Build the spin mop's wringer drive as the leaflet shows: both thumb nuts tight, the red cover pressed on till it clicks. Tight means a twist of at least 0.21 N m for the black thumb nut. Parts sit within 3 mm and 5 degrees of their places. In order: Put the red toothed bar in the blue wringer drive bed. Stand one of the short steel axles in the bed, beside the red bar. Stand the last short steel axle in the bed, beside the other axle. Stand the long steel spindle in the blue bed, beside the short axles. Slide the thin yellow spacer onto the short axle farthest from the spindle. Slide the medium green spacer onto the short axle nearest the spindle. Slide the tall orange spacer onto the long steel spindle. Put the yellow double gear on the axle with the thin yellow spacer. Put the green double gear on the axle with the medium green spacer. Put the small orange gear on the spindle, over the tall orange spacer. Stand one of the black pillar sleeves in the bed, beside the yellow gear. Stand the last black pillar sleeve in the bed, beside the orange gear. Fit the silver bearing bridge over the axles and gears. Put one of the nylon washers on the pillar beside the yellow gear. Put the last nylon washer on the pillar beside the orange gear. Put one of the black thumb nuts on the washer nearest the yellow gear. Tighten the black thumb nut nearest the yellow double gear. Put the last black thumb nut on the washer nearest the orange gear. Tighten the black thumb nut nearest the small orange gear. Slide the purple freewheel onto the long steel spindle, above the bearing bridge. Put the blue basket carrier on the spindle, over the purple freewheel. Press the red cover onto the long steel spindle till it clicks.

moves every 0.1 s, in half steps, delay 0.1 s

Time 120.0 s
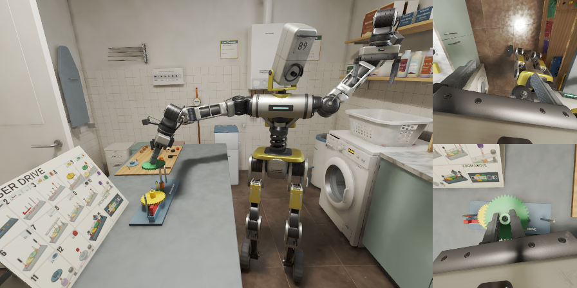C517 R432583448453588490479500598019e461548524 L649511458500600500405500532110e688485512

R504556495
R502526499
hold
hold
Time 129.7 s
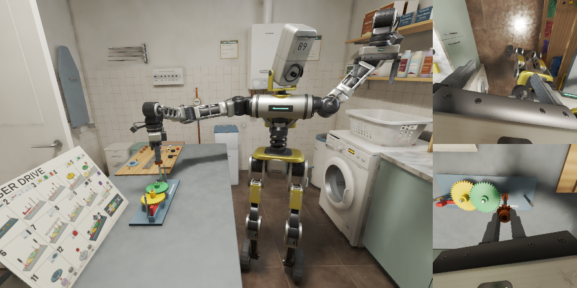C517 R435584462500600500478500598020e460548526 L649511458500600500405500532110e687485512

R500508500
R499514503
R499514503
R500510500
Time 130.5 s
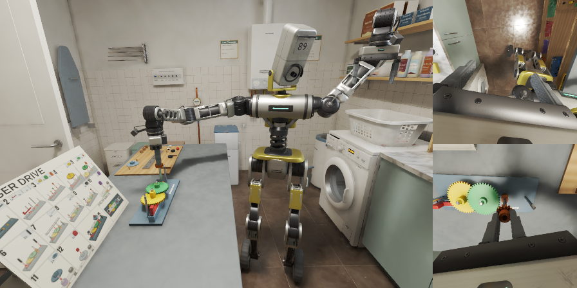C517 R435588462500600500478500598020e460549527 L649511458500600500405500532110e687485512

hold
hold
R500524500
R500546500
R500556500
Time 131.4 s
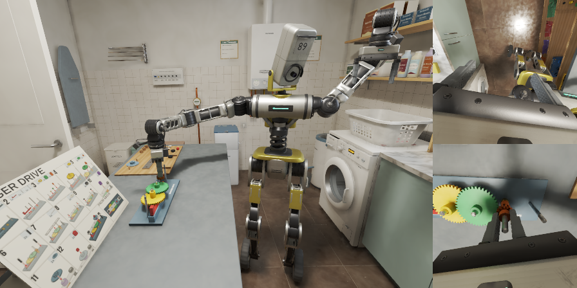C517 R435603462500600500478500598020e461554528 L649511458500600500405500532110e687485512

R500518500
R500506500
hold
hold
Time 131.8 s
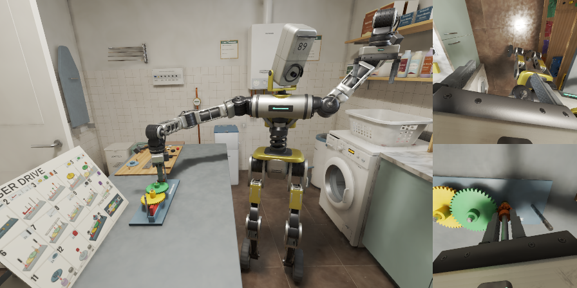C517 R435607462500600500478500598020e461555529 L649511458500600500405500532110e687485512

R500500500500500500512
hold
R500498500
hold
R500492500
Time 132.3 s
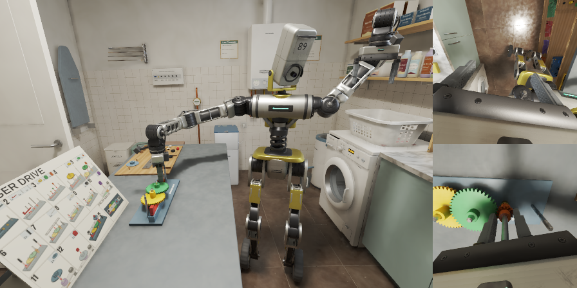C517 R435607462500600500478500598032e461555529 L649511458500600500405500532110e687485512

R500454500
R499416503
R493408519499500503500
R486426540499500506500
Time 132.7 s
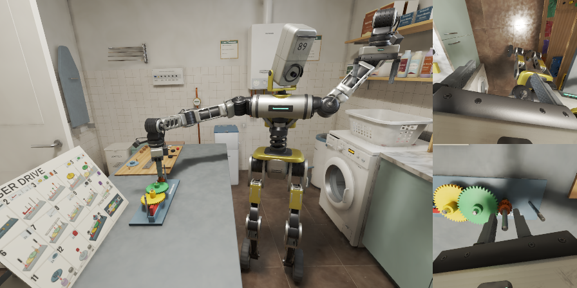C517 R434598462500600500478500598032e460552529 L649511458500600500405500532110e687485512

R474456570498500511500
R464482592497500514500
R462496603497500514500
R462498603497500514500
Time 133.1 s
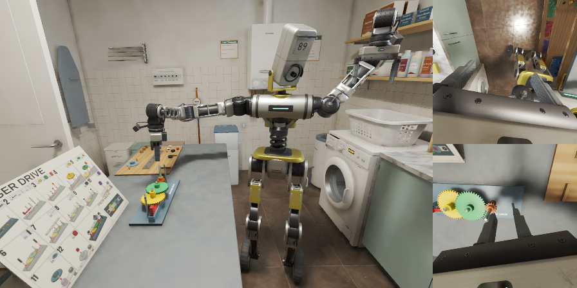C517 R429587476492600498478500598032e458547543 L649511458500600500405500532110e687485512

R462498603496500517500
R462498603496500517500
R460498604497500514500
R462498603497500514500
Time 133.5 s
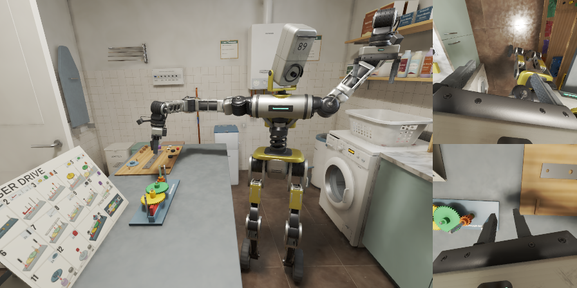C517 R421587498480598496478500598032e461538566 L649511458500600500405500532110e687485512

R462498603496500517500e543454582
R462498603496500517500
R462498603495500515500
R460500604497500514500
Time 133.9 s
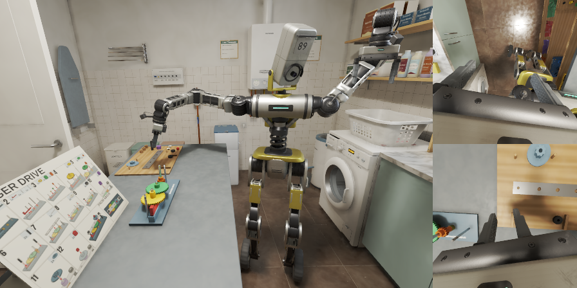C517 R413586520469595493478500598032e470528584 L649511458500600500405500532110e687485512

R460500604498500516500
R462498603496500517500e545492547
R461498602496500517500
R457500602497500514500
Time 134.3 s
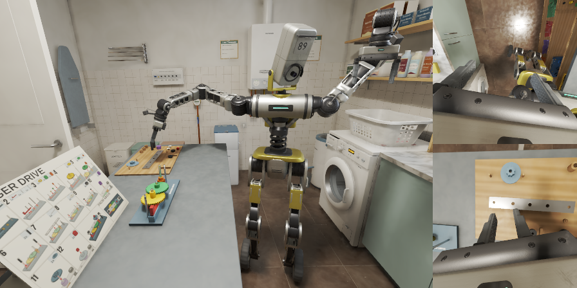C517 R405586543458590491478500598032e480524595 L649511458500600500405500532110e687485512

R449502598497500514500
R441502593497502514500
R441504593497502514500e506530513
R448506596497500514500e507540515
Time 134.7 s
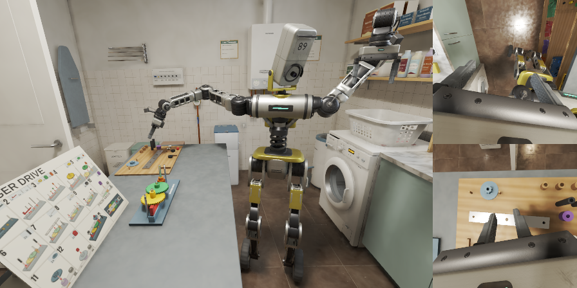C517 R394586564449585489479500598032e486526601 L649511458500600500405500532110e687485512

R455508600497500514500
R465510604498500516500
R475516605499500517500
R483524599496500517500
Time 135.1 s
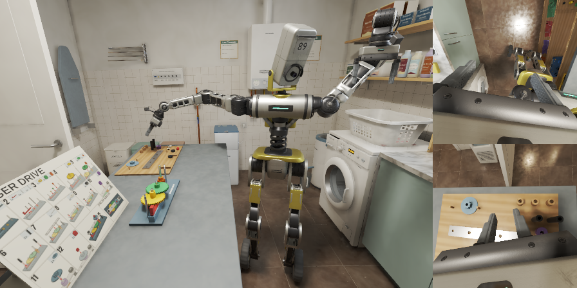C517 R384588585441579487478501598032e487534604 L649511458500600500405500532110e687485512

R495538577498500511500
R505548549500500507500
R505532523
R503510508
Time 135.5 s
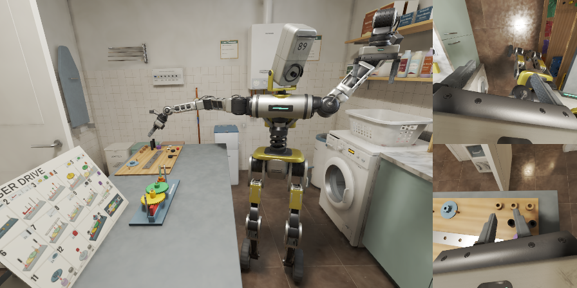C517 R383596602434573485478500598032e490544606 L649511458500600500405500532110e687485512

hold
hold
R500526500
R500550500
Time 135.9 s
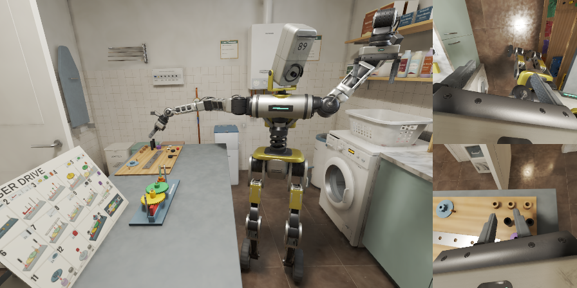C517 R383597603433573485479500598032e491545606 L649511458500600500405500532110e687485512

R499552498e493536493
R500540500
R500526500
R500516500
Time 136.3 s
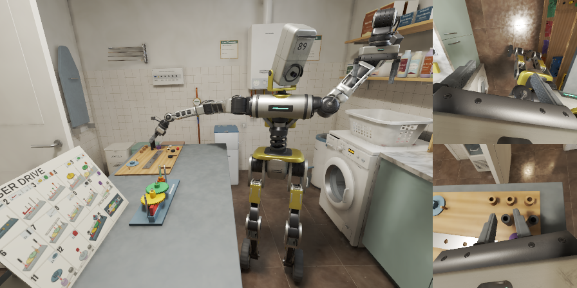C517 R383607603434573485478500598032e490551605 L649511458500600500405500532110e687485512

R500508500
hold
hold
hold
R500500500500500500467
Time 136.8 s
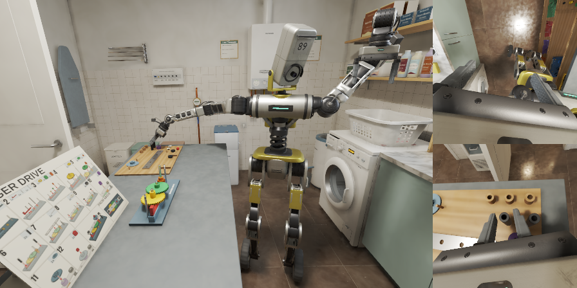C517 R383609603433573485479500598032e489552604 L649511458500600500405500532110e687485512

hold
hold
hold
R500488500
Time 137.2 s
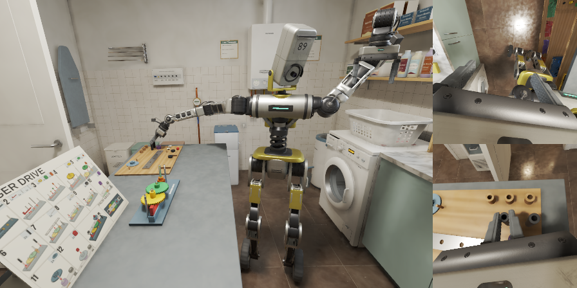C517 R383609603433573485479500598016e489552604 L649511458500600500405500532110e687485512

R500470500
R497446495
R491422482
R486416457
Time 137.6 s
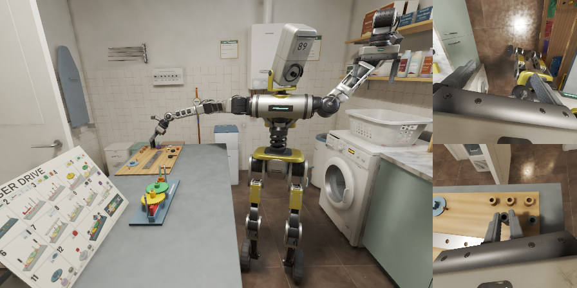C517 R383603603433573486479500598016e490549605 L649511458500600500405500532110e687485512

R485430429
R489450409e486458490
R499464398
R508474395
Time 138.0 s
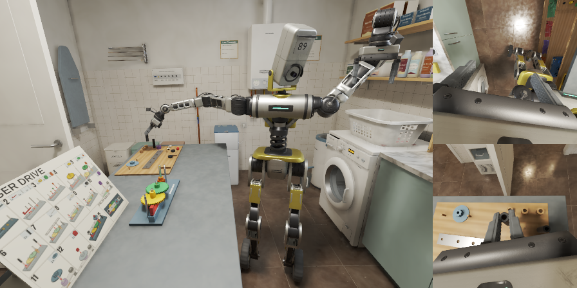C517 R380588589434573486479500598016e487537604 L649511458500600500405500532110e687485512

R517482394
R527486394e495466489
R537488400e497476492
R547490403
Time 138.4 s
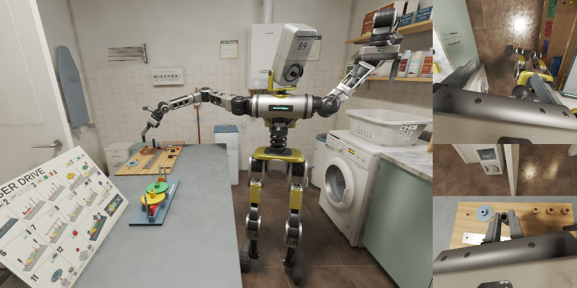C517 R383583566433573486478499598016e485528601 L649511458500600500405500532110e687485512

R553492406
R556494406
R554496408
R547496403
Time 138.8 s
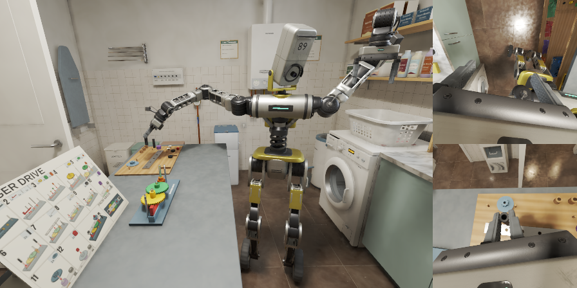C517 R394582546433573486478499598016e484524599 L649511458500600500405500532110e687485512

R536496398
R530498395
R527498394e450530449
R527498394
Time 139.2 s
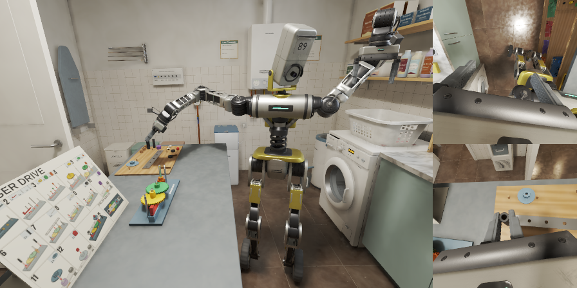C517 R403581524433573486479500598016e477526592 L649511458500600500405500532110e687485512

R526498393
R527502394
R527502394
R527500394
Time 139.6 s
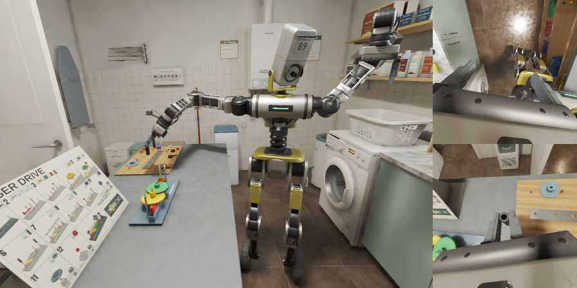C517 R409581501434573486479500598016e466534578 L649511458500600500405500532110e687485512

R527500394
R529500393
R527500392
R526500393e492528396
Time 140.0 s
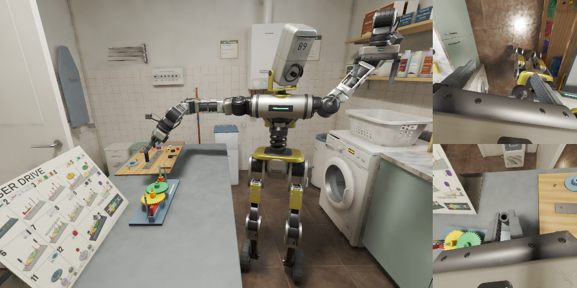C517 R414581478434573486479500598016e459543558 L649511458500600500405500532110e687485512

R527500394
R527498394
R529502393
R529500393
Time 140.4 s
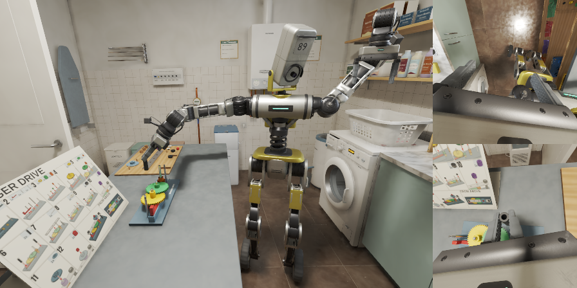C517 R420581455434573486479500598016e459548535 L649511458500600500405500532110e687485512

R529502393
R527502394
R527504394
R525504403
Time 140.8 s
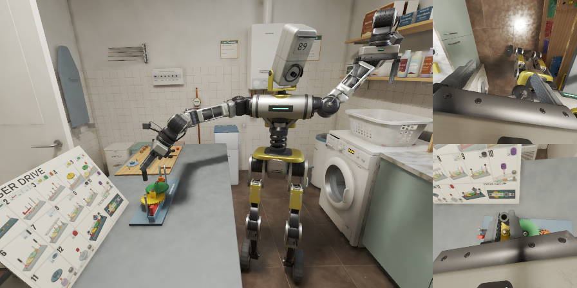C517 R426581432434574486479500598016e466550511 L649511458500600500405500532110e687485512

R522506417
R513506444
R504502473
hold
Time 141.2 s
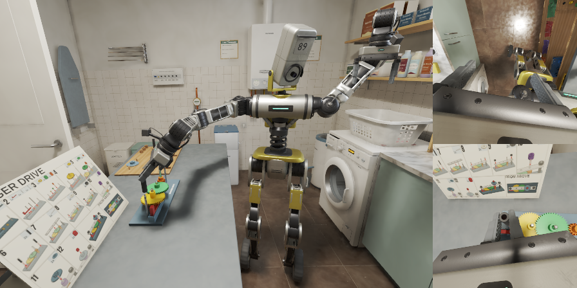C517 R431582415434573486479499598016e479548493 L649511458500600500405500532110e687485512

R498500501
hold
R500506500
R500512500
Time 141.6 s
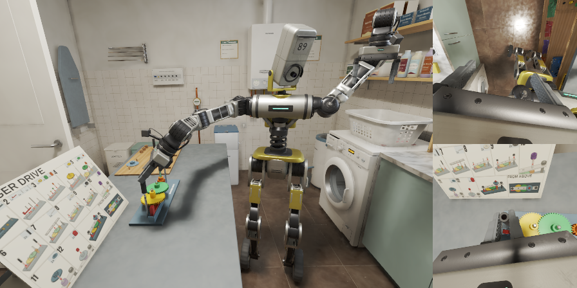C517 R431582414433573485478500598016e479548493 L649511458500600500405500532110e687485512

R500514500
R500512500
R500512500
R500512500
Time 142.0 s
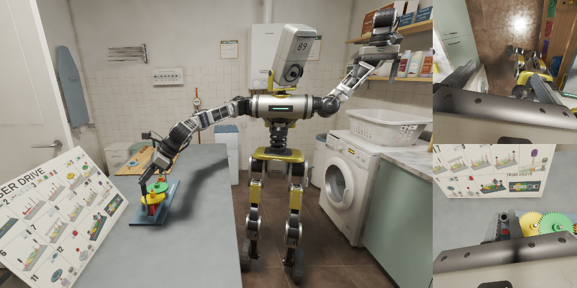C517 R431585414433573485479500598016e479549493 L649511458500600500405500532110e687485512

R500508500
R500504500
hold
hold
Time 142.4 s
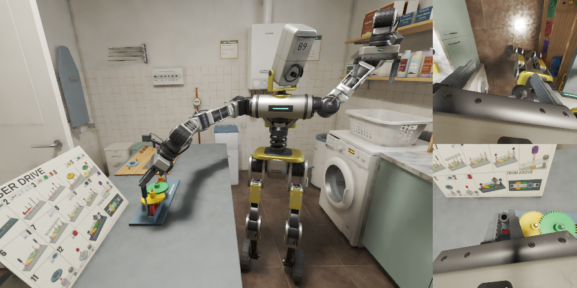C517 R431587414433573485478500598016e479550493 L649511458500600500405500532110e687485512

hold
R500526500e499500503
R500552500
R500566500
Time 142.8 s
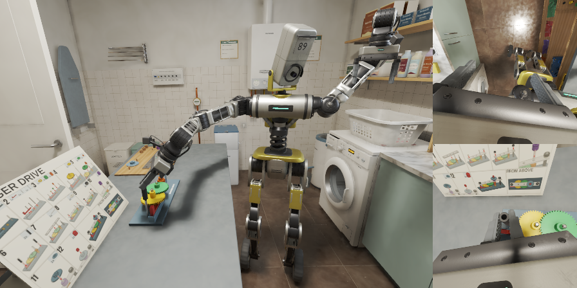C517 R431590414433573486479500598016e479550493 L649511458500600500405500532110e687485512

R500566500
R500564500
R501560502
R502542499
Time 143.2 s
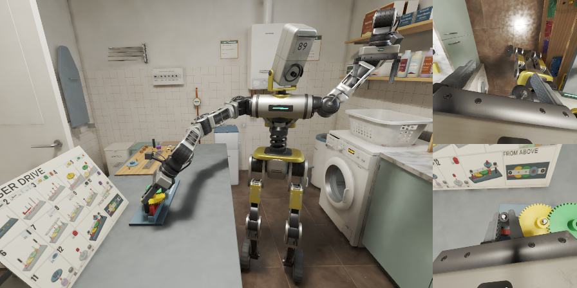C517 R431604414433573486479500598016e481556492 L649511458500600500405500532110e687485512

R500520500
hold
hold
hold
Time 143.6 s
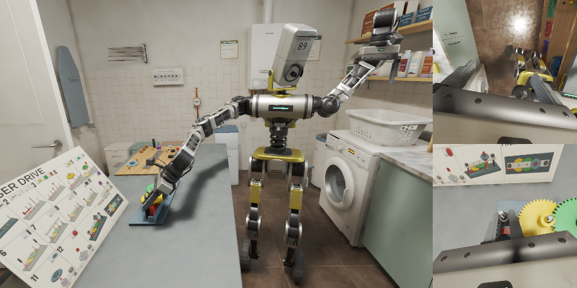C517 R431608414433573485478500598016e483558492 L649511458500600500405500532110e687485512

R500502500500500500516
hold
R500500500
hold
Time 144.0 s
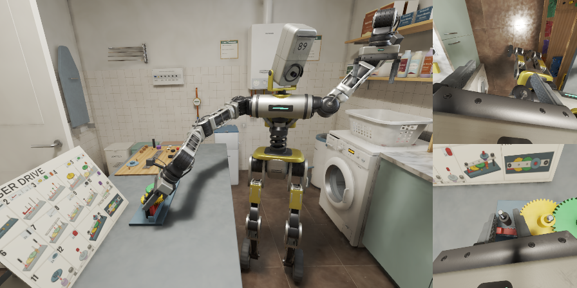C517 R431609414433573485478500598032e483558492 L649511458500600500405500532110e687485512

R500490500
R498454501
R497418507
R492424536501504497500
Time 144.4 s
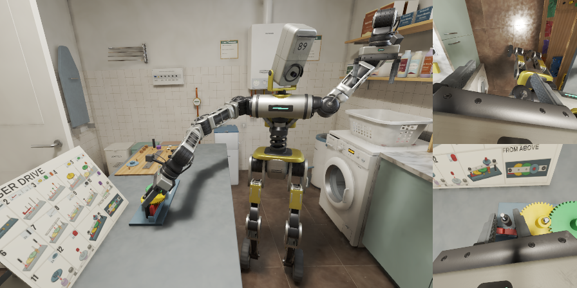C517 R431602414433573485478500598032e481556492 L649511458500600500405500532110e687485512

R484456570501508497500
R475482595501510497500
R473494606501510494500
R474498610501510494500
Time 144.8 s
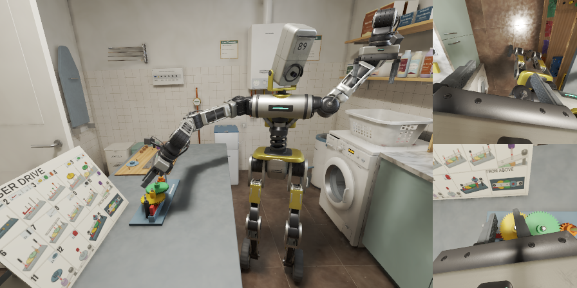C517 R427593430434574489483500599032e470553505 L649511458500600500405500532110e687485512

R474502610502512496500
R474502610502512496500
R474502610501510494500
R474502610500510496500
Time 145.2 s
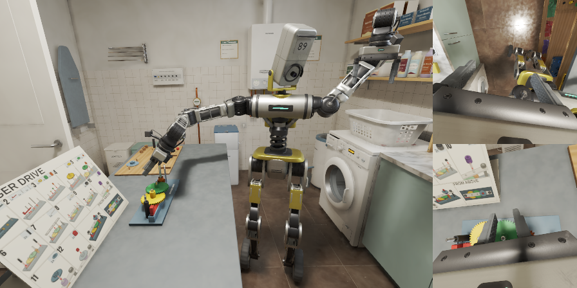C517 R422593453436576494491500600032e461552525 L649511458500600500405500532110e687485512

R474502610500512496500
R474502610501512494500
R473500608501510494500
R474500607501510494500
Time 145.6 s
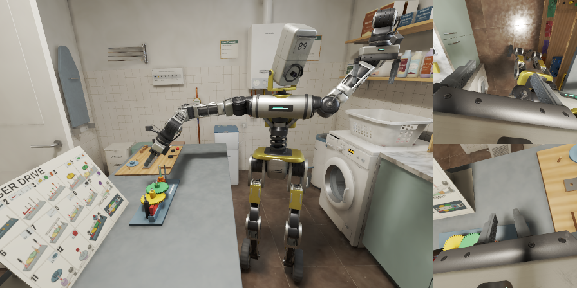C517 R416593477438578499499500600032e458548546 L649511458500600500405500532110e687485512

R475502609500512496500
R474502607501512497500
R474500607502510496500
R474500607501510494500
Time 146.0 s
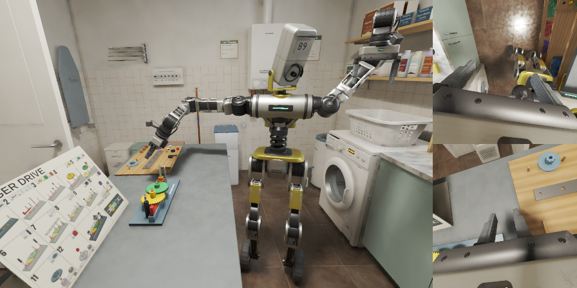C517 R411593500440580504507500600032e460540565 L649511458500600500405500532110e687485512

R475500609500510496500e531468570
R475500609500510496500e535476568
R476502606500510496500e535474558
R474502607500512496500
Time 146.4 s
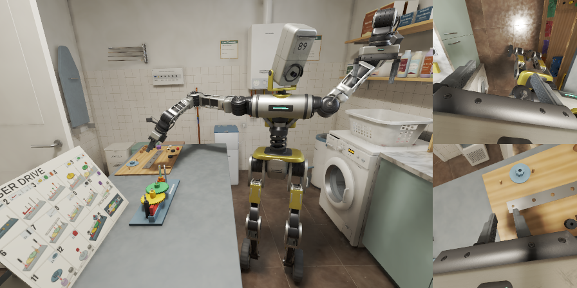C517 R405593523443582508514500599032e467533580 L649511458500600500405500532110e687485512

R474500607500512496500
R474500607500510496500
R475502609500510496500
R475502609501510497500e532488534
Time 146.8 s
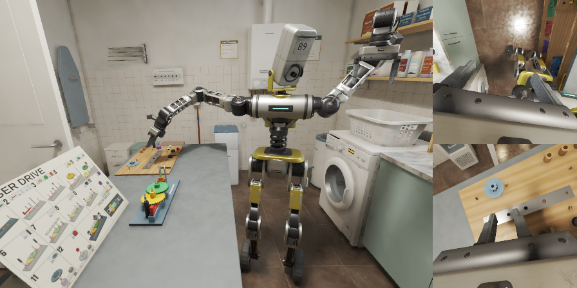C517 R400593546447584512522500598032e475527590 L649511458500600500405500532110e687485512

R474502607501510497500e525496527
R470502605498510497500e517500520
R466502603498510497500e510504512
R466502603500510496500e505510508
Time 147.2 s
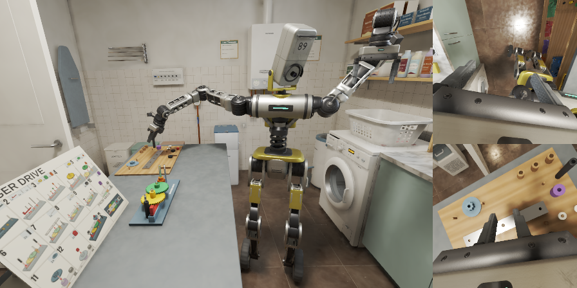C517 R394594570450585515529500596032e480525596 L649511458500600500405500532110e687485512

R468502604500510496500
R473504606499510498500
R479506607499510498500
R484506608500512496500
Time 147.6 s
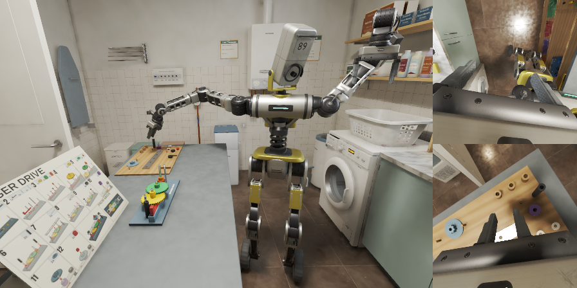C517 R387595592453587518536500593032e481528597 L649511458500600500405500532110e687485512

R488508606500510496500e492534498
R487512590499506498500
R486516571500504500500
R490510540
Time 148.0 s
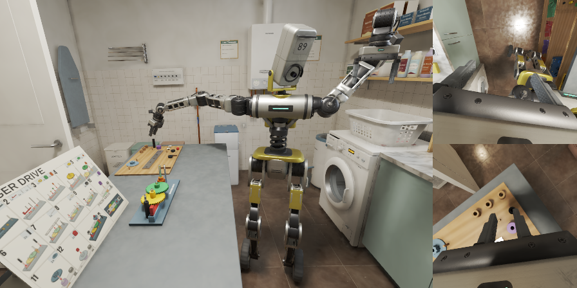C517 R385597613457588520542501591032e480534597 L649511458500600500405500532110e687485512

hold
hold
hold
R498526501
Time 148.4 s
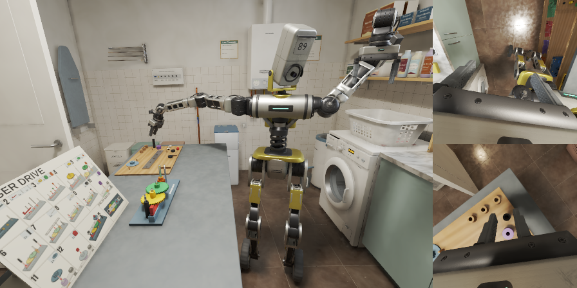C517 R384598617457588520542500591032e478537595 L649511458500600500405500532110e687485512

R497550499
R498552497
R500540500
R500526500
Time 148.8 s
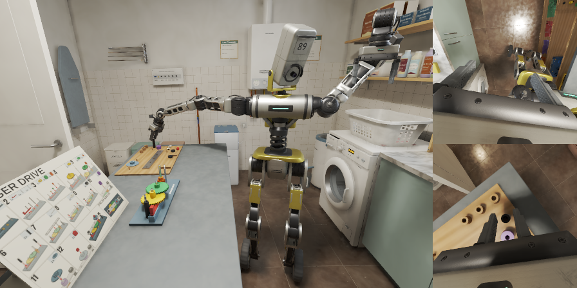C517 R383607616457588520542500591032e477540594 L649511458500600500405500532110e687485512

R500514500
R500506500
hold
hold
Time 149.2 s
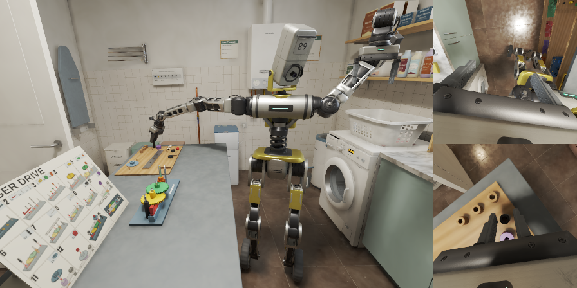C517 R383610617457588520543500590032e476542593 L649511458500600500405500532110e687485512

R500500500500500500468
hold
hold
hold
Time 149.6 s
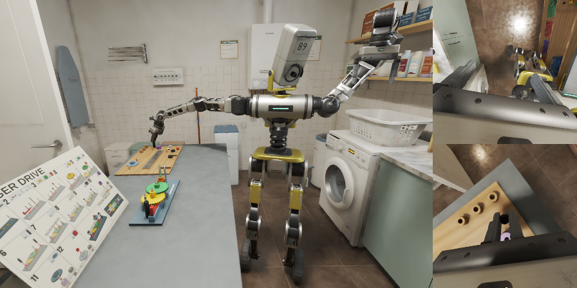C517 R383610617457588520543500590015e476542593 L649511458500600500405500532110e687485512

R500498500
R500482500
R502460499
R507434488
R510418475
